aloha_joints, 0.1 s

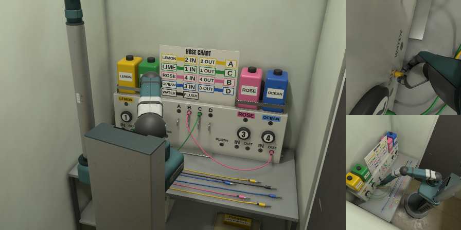R joints -29 76 73 0 137, 665 351 75, 49 74 -46, 10 -57 -81, 1, tips 14 39 123, 16 64 126, 6 45 63. Torso joints 820. Base. Camera -816 -519 1072, 80 39 -45, 45 -90 1
[-0.508, 1.334, 1.278, -0.007, 2.387, 0.01, 0.014, 0.039, 0.123, 0.016, 0.064, 0.126, 0.006, 0.045, 0.063, 0.820, 0.000, 0.000, 0.000]

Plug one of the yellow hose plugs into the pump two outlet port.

[-0.508, 1.325, 1.296, -0.022, 2.385, 0.05, 0.013, 0.035, 0.123, 0.015, 0.068, 0.126, 0.006, 0.045, 0.063, 0.820, 0.000, 0.000, 0.000]
